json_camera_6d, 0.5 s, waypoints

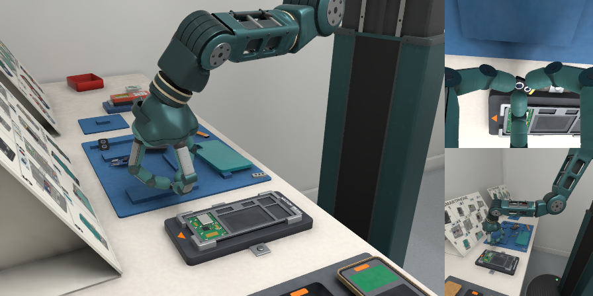R -78 65 679, 7 90 43, 100 -9 3, 14, tips 0 -13 135, 14 8 137, -14 8 137. Base. Camera 369, 0 -92 -40
{"arm": {"position": [-0.078, 0.065, 0.679], "rotation": [-0.062, -0.422, 0.905, 0.995, -0.092, 0.026], "gripper": 0.014, "thumb": [0.000, -0.013, 0.135], "index": [0.014, 0.008, 0.137], "middle": [-0.014, 0.008, 0.137]}, "base": [0.000, 0.000, 0.000]}

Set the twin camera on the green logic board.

{"arm": {"position": [-0.022, 0.114, 0.592], "rotation": [-0.450, -0.342, 0.825, 0.888, -0.272, 0.371], "gripper": 0.000, "thumb": [0.000, -0.012, 0.135], "index": [0.009, 0.005, 0.133], "middle": [-0.009, 0.005, 0.133]}, "base": [0.000, 0.000, -0.001]}
